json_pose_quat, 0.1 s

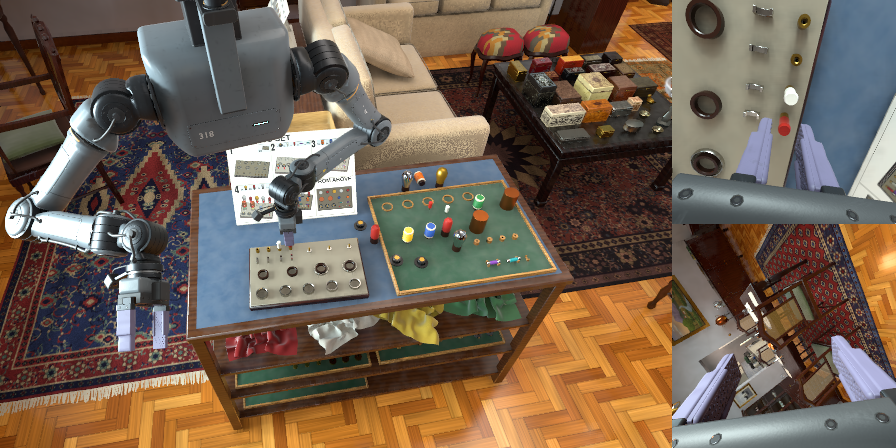R 525 -291 1206, 85 -22 -47, -37 38 -85, 94. L 114 95 900, 0 -1 -100, -97 23 0, 27. Base. Camera 1045 -93 2030, -62 23 -75, 34 94 0
{"right": {"position": [0.525, -0.291, 1.206], "rotation": [0.369, -0.426, 0.744, -0.359], "gripper": 0.094}, "left": {"position": [0.114, 0.095, 0.900], "rotation": [0.001, 0.622, -0.783, 0.003], "gripper": 0.027}, "base": [0.000, 0.000, 0.000]}

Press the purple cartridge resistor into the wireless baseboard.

{"left": {"position": [0.112, 0.096, 0.926], "rotation": [0.001, 0.622, -0.783, 0.001]}}
